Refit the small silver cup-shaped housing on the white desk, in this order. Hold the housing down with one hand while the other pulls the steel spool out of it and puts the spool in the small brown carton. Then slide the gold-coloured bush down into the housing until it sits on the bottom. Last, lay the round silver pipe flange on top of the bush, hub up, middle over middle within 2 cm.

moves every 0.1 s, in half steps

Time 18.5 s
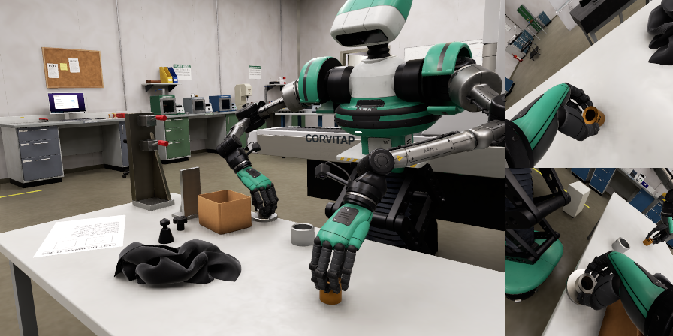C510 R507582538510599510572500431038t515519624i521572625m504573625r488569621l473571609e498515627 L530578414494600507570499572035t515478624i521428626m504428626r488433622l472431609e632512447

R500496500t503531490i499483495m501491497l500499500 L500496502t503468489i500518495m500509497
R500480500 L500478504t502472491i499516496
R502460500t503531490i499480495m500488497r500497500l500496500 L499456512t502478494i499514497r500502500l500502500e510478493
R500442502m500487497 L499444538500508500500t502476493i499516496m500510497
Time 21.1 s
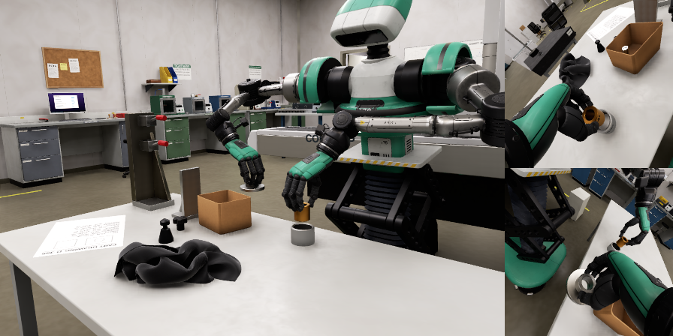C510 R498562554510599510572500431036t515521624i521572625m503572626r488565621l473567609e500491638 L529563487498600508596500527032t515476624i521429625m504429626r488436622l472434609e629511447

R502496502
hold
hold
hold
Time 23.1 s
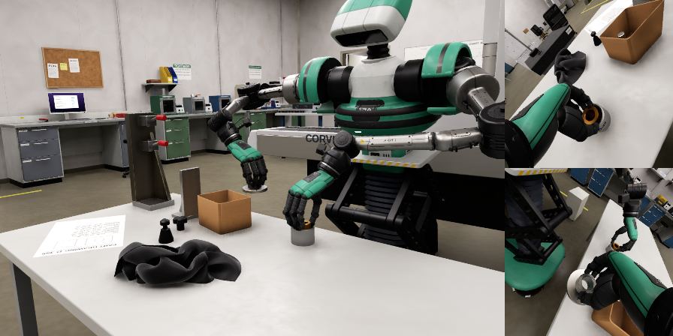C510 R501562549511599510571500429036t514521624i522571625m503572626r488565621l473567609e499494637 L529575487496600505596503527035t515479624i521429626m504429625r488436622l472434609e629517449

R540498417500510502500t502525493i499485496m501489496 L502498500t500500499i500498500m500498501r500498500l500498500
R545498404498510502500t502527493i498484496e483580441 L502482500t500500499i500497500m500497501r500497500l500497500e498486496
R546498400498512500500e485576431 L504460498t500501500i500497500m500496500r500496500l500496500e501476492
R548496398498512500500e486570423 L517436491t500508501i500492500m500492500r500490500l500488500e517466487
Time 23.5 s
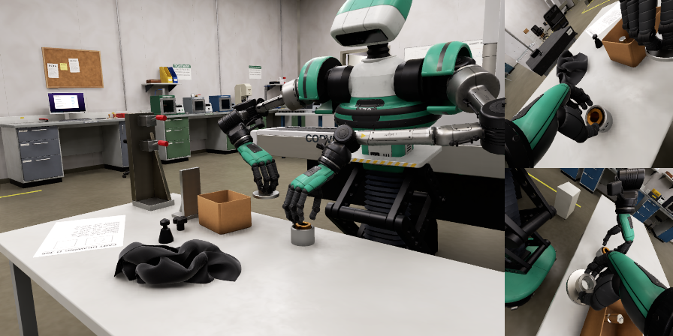C510 R509562530511599510565500424036t514521624i521571625m504572626r488565621l473567609e496510626 L529570487496600505596503527040t515480624i521425626m504425626r488432622l472429609e629515448

R548498400500512500500e489566417 L539428481t500513501i500488500m500488500r500483500l500483500e541462483
R548498400498512502500e493556412 L567436465t500516500i500485499m500485499r500479500l500481499e577458484
R548498400498512502500t503526493e497548410 L591456455t500515500i500486500m500486499r500482500l500485497e608458492
R548498400498510500500e503540408 L604468448i500492500r500489499e627456502
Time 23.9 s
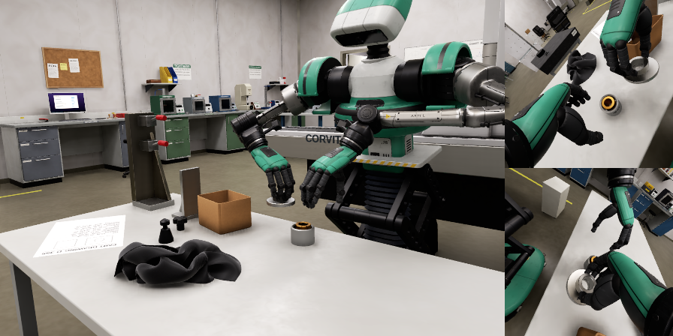C510 R519563509511599509559501419036t514521624i521571625m504572626r488565621l473567609e495522608 L544559480496600505596503527077t515499625i521407626m504407625r488408622l472407608e643507445

R548498400498510500500 L606472448t500504500m500497500e632450516
R545500404498512500500 L604472448
R541500413498512502500 L596474450
R531498431 L577478462
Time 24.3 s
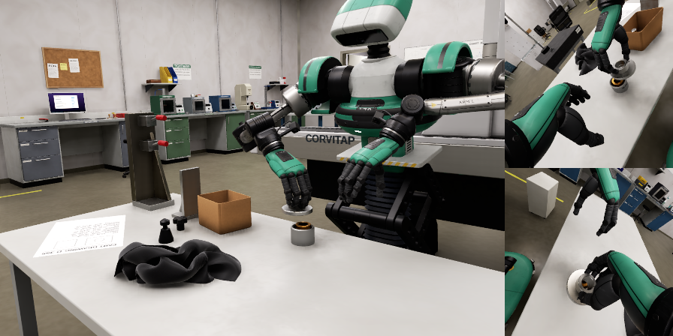C510 R528563490512599508553501415036t514521624i521571625m504572626r488565621l473567609e497528589 L563553469495600505596503527080t515501624i521406626m504406625r488405621l472405607e669497450

R522498454498504500500 L554486474
R510498477t503525494 L527492488
R504498494498502500500 L510496495
hold
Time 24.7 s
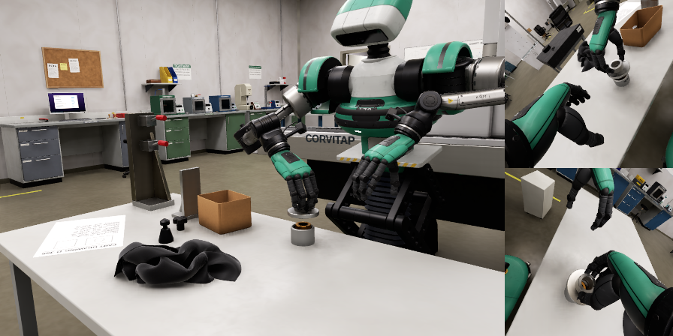C510 R530563486512599507551500414036t515520624i521571625m504571625r488565621l473567609e498529583 L568552467496600505596503527080t515501624i521406626m504406625r488405621l472405607e677493455

hold
R500496500
hold
Rt502525493i500485496m501491497
hold
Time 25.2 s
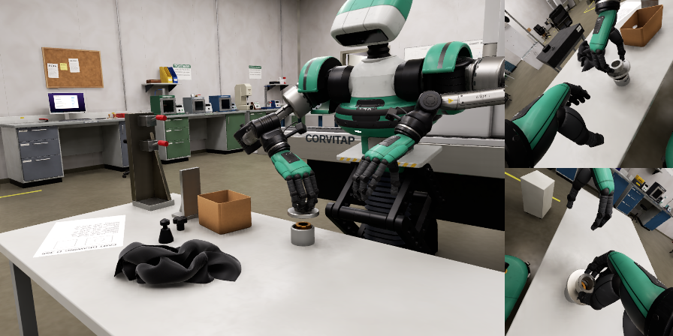C510 R530563486512599507551500414036t514520624i521571625m504571625r488565621l473567609e498529584 L568552467496600505596502527080t515501624i521406626m504406625r488405621l472405607e677493455

hold
R498512498
R496526496
R496532496
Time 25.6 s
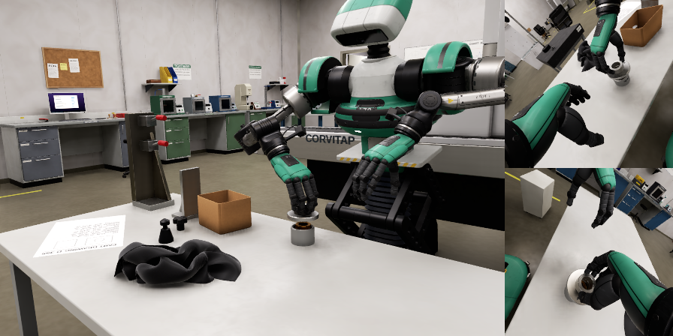C510 R530566486512599507551500414036t514521624i522571625m504572625r488565621l473567609e499530584 L568552467496600505596502527080t515501624i521406626m504406625r488405621l472405607e677493455

R498524498
R500512500
hold
hold
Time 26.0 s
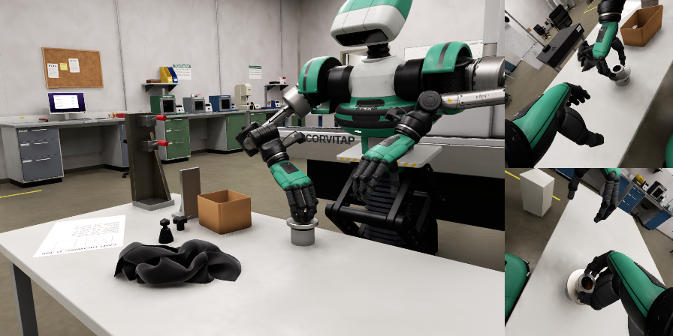C510 R529570485512599507551500414036t514521624i522571625m504572625r488565621l473567609e499531584 L568552467496600505596502527080t515501624i521406626m504406625r488405621l472405607e677493455

R500500500t501513497i499492498m500495498
R500502500t500499500i500499500m500499500
Ri500501500m500501500r500501500l500501500
R500498502t500499500i500502500m500502500r500502500l500502500
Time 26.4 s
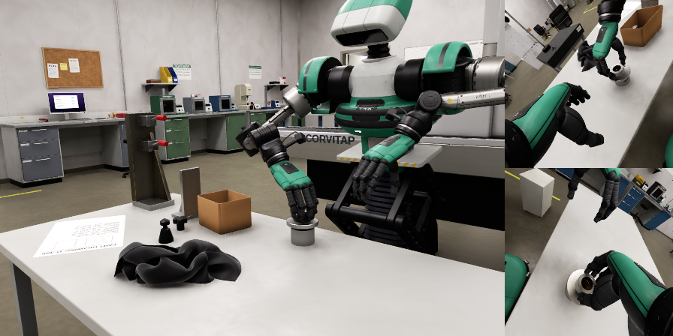C510 R529570485512599507551500414040t514518624i522572626m504573626r488565621l473567609e499531584 L569552467496600505596502527080t515501624i521406626m504406625r488405621l472405607e677493455

R500482502t500499500i500502500m500503500r500503500l500503500
R498458504t500498500i500503500m500503500r500504500l500504500
R495430512t500493500i500508500m500507500r500511500l500513500
R486414527t501489500i499512500m500512500r500513501l500519500
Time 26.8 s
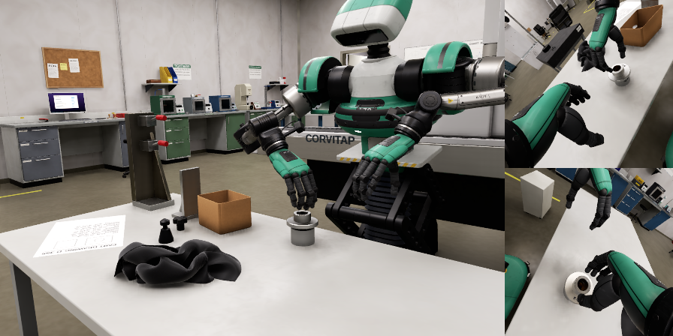C510 R529560487512599507551500414051t514513624i522579626m504579626r487574621l472578610e498529584 L568552467496600505596502527080t515501624i521406626m504406625r488405621l472405607e677493455

R472418552t501486500i499515500m500515500r500517501l501516499
R458432578t500484500i499516500m500517500r500518501l501512497
R451444590t500487500i500513500m500513500r500517499l500510496
R453452588r500511499
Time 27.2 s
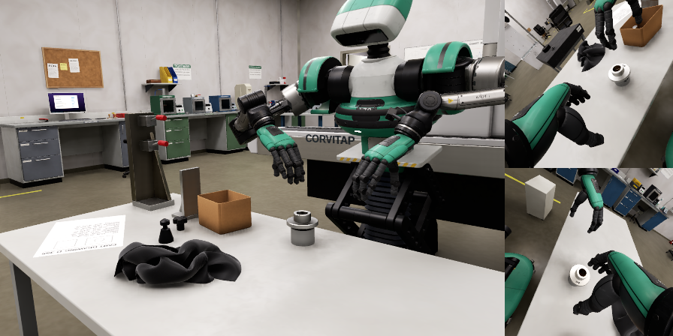C510 R520547502511599506551499414088t515495625i521599626m504598626r487596622l473596606e493523596 L568552467496600505596502527080t515501624i521406626m504406625r488405621l472405607e677493455

R461462571t500498500
R474474550r500502500l500501500
R486486525
R495494508l500501500
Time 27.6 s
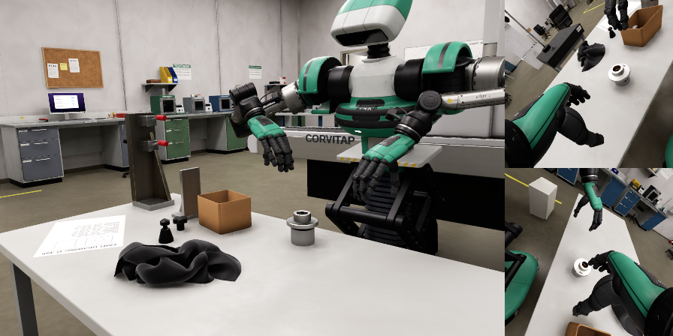C510 R515542510512599506551500414090t515494625i521599626m504600626r487600622l473598606e492518606 L569552467496600505596502527080t515501624i521406626m504406625r488405621l472405607e677493455

hold
R500500500
hold
hold
hold
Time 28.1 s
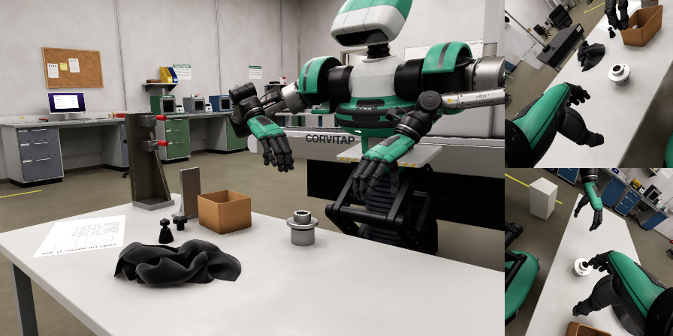C510 R515542510512599507551500414090t515494625i521599626m504600626r487600622l473598606e492518606 L568552467496600505596502527080t515501624i521406626m504406625r488405621l472405607e677493455

hold
hold
hold
hold
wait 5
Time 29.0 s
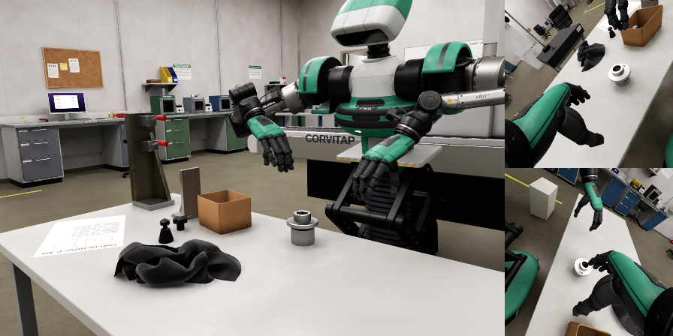C510 R515542510512599507551500414090t515494625i521599626m504600626r487600622l473598606e492518606 L568552467496600505596502527080t515501624i521406626m504406625r488405621l472405607e677493455

done
